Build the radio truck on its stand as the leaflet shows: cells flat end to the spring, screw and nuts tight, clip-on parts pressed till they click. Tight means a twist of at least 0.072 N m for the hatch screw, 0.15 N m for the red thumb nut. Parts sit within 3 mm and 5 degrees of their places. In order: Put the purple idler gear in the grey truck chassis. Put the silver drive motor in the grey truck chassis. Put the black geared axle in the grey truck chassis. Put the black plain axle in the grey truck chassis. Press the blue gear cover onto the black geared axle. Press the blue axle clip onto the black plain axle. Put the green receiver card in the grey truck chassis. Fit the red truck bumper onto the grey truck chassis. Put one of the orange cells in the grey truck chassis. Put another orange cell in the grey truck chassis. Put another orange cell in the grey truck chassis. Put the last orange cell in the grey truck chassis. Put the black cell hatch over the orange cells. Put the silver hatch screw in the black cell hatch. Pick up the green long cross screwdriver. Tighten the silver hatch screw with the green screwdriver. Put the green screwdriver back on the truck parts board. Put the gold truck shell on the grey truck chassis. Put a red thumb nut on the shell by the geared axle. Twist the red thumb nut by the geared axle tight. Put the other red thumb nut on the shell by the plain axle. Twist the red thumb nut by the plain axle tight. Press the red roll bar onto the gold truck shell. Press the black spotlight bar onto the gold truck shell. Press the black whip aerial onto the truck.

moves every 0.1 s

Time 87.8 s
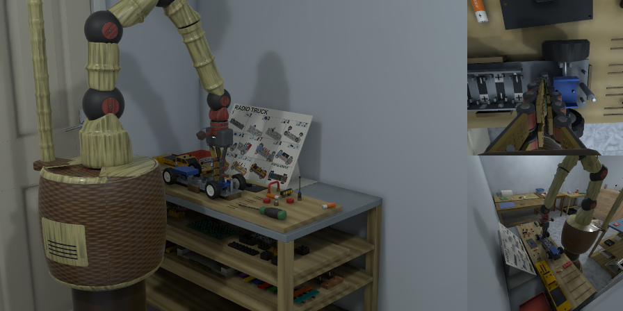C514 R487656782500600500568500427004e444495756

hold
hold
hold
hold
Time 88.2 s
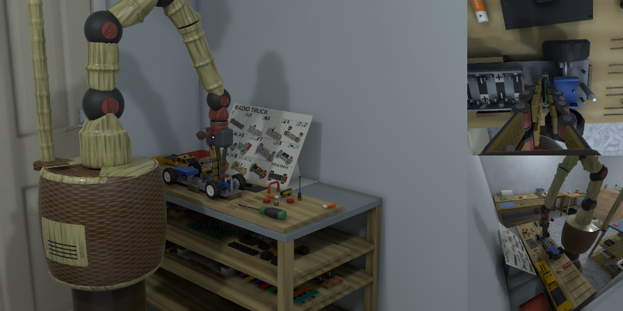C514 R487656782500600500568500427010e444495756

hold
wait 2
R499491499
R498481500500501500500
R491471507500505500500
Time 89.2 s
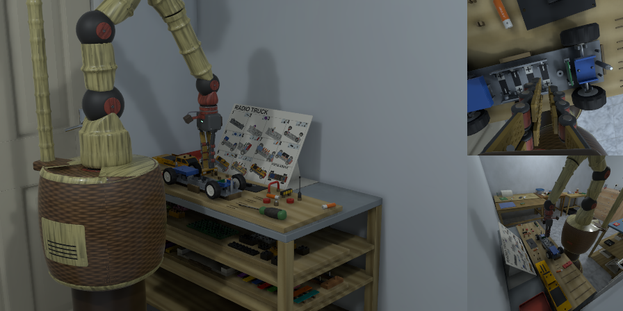C514 R476644791500600500549499413011e430488754

R457500535500527500540
R456502535501527501540
R456502535501527501540
R457502535501527501540
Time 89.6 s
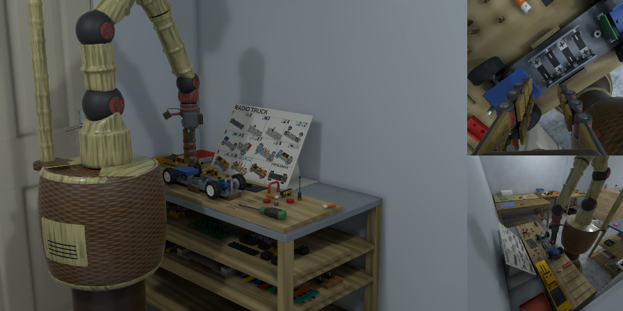C514 R458644806501600499513499401041e423488761

R457501535501527501533
R457501535502527501500
R457501535502527501500
R457502535501527501500
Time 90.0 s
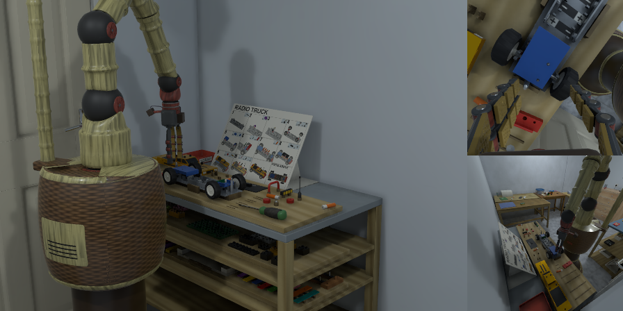C514 R443645819501600499480499402072e416489768

R457503535501527501500
R459508534501526501500
R463514531501524501500
R474519521501517501500
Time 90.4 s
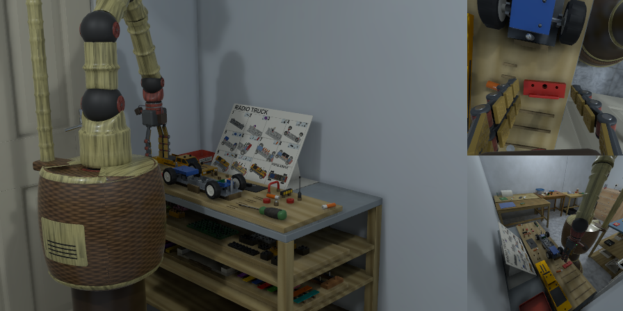C514 R424649835501600499442500419074e410493778

R485520511502509501500
R494513503502504501500
R499505499
hold
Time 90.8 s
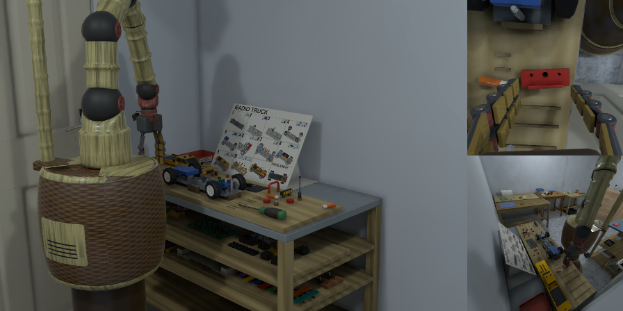C514 R420655839501600500435500424074e409497783

hold
hold
hold
R501499500
hold
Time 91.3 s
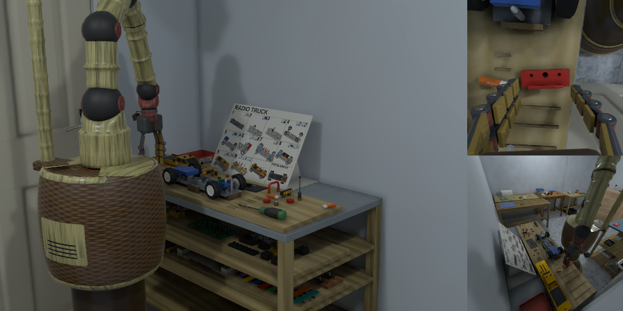C514 R420655839500600500435500424074e409497783

hold
hold
R501504498
R501510497
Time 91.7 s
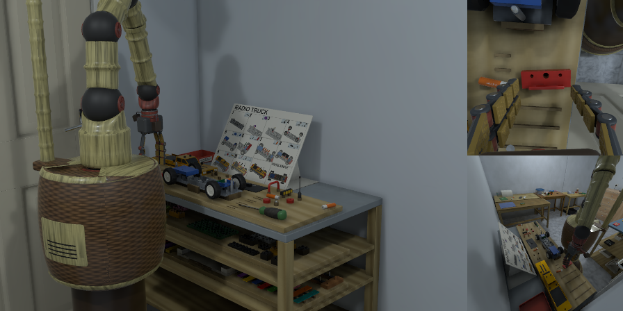C514 R420656839500600500435500424074e409497784

R501515497
R501515498
R500513497
R500509498
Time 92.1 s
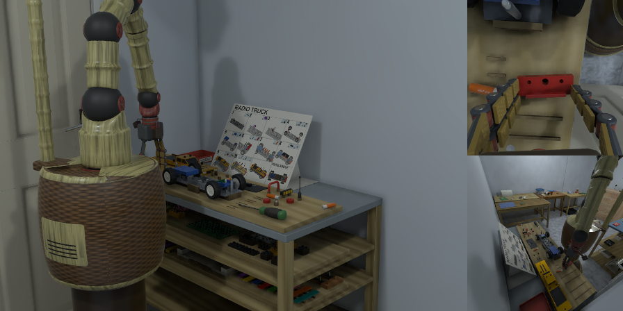C514 R420663838500600500435500424074e410501788

R500504498
hold
hold
R501499499500501500460
R501499499500501500460
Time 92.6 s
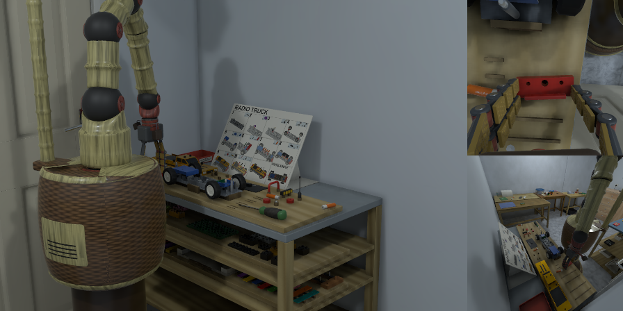C514 R420664838500600500435500424074e410502789

R500499499500500500460
hold
hold
R501499498500500500460
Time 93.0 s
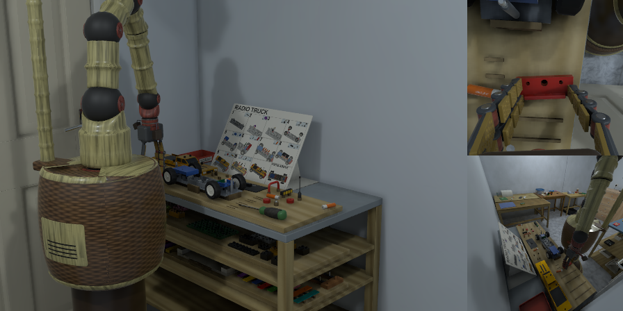C514 R420664838500600500435500424065e410502789

R501500498500500500460
R501500498500500500490
R500500499500500500490
R500500499500500500490
